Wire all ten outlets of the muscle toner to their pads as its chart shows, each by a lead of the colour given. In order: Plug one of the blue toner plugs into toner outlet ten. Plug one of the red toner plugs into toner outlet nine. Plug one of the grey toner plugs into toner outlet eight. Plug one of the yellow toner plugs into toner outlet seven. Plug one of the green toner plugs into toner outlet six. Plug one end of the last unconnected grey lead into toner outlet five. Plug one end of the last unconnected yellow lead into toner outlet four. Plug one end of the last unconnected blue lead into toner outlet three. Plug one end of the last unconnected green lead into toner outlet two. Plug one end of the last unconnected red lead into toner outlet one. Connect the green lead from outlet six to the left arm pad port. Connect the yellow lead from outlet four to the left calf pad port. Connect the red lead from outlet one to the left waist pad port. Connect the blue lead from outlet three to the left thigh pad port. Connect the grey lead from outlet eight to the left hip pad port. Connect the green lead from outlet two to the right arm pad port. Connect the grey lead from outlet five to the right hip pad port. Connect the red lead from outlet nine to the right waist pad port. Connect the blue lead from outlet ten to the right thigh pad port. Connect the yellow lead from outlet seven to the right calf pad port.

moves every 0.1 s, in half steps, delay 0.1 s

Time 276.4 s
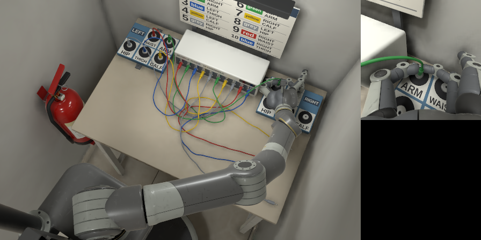C569 R593857426508543590600491496003t500486655i530597675m500512659r470595677e543764303

R501504496
R501502496
hold
hold
R501500496t500507497i500499500m500487493
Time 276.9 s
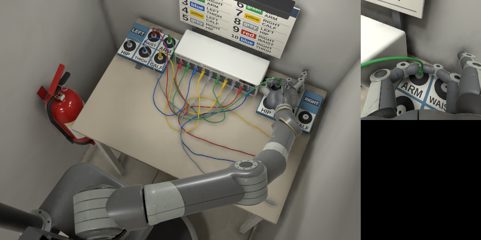C569 R593857426507543590600492496003t500486655i530597675m500512659r470595677e543763303

R501496496t500500499i500501500m500499500
Rt500499500i500501500m500501500
Rt500498499m500502499
Rt500497500i500499500m500503499
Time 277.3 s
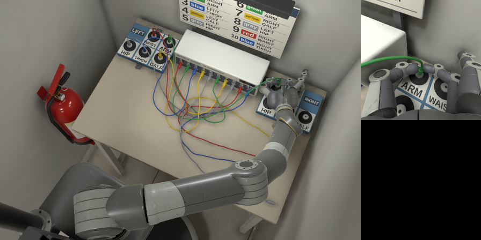C569 R593857425507543590600491497007t500483656i530598675m500514661r470595677e543763303

Rt500497499m500502499
R501494498
R501492498t500504501i500528481m500496500r500530480
Rt500504502
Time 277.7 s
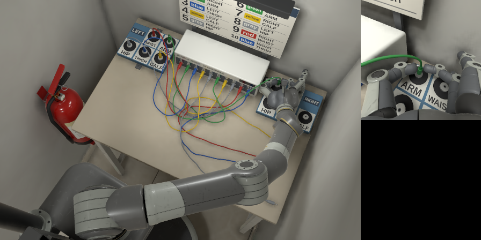C569 R594856425507543590600491497012t500480656i530597675m500516660r470596676e543762303

Rt500504502i500522485m500496501
Rt500502499i500507495m500496497r500507494
Rt500508495i500496504m500486491r500496503
Rt500513491i500493506m500477484r500493506
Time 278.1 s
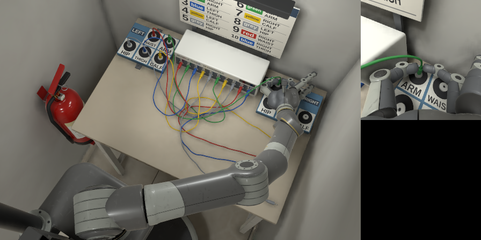C569 R594855425507543590600491497007t500483658i530625657m500514660r470623658e543762303

Rt500514491i500491507m500476484r500492506
R498502499t500515491i500492507m500475484r500492506
R498508496t500515492i500492506r500492505
R498514493i500492505m500476485r500492505
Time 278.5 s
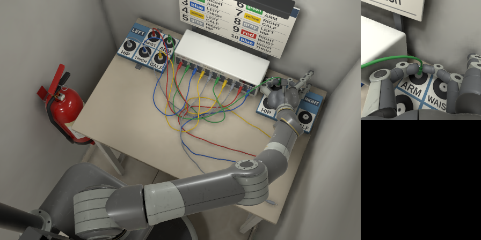C569 R594856425506543590600491497005t500484656i530614666m500512659r470614665e543762303

R499520494i500492505r500492505
R500526497i500493504r500492504
R498530496i500492504r500493504
R498532496m500475484r500494504
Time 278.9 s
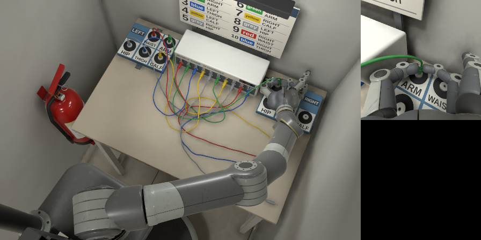C569 R594856424506542590600491497005t500485656i530604672m500513659r470604671e543763303

R500534497i500494503r500496503
Ri500494503r500494503
hold
hold
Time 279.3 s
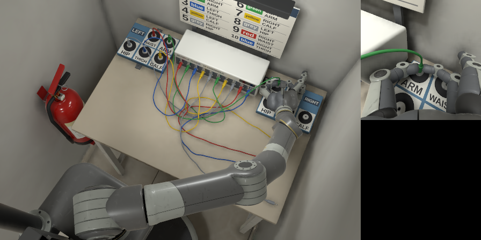C569 R593859424507543590600490497005t500484656i530597676m500512659r470600674e543765303

hold
R501508498
R500504500
R500502500
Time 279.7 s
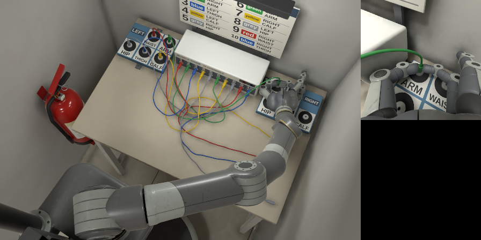C569 R593859424507543590599490498005t500484657i530595676m500512659r470599674e543765303

hold
hold
Rt500508496m500487493r500498501
Rt500500499m500499500r500500501
Rt500498500m500501500r500499500
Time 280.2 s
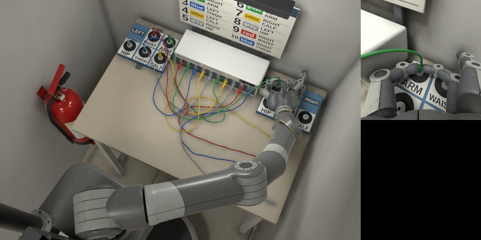C569 R593859424507543590599490497005t500484657i530595676m500513659r470599674e543764303

Rt500497500m500502499r500499500
Rt500497500m500503499r500500499
Rt500497500r500500501
Rr500500501
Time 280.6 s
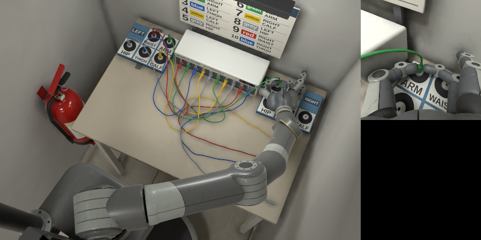C569 R593859424506543590600490498012t500481657i530595676m500516659r470600673e543765303

Rt500499500r500499501
Rr500499500
Rr500500499
Rr500499500
hold
Rr500498501
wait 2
R501500496t500501500r500498501
R499498489
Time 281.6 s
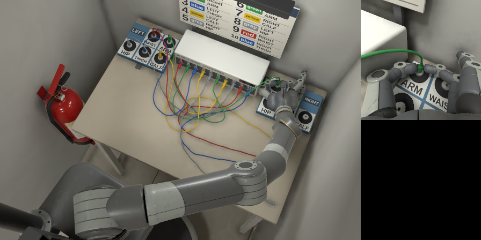C569 R593859424506543590600490497014t500479657i530595676m500517659r470600673e543765303

R499492476r500498501
R498484462499500502500
R496470445494500501500e511446452
R493456435491500498500i500510495r500509496
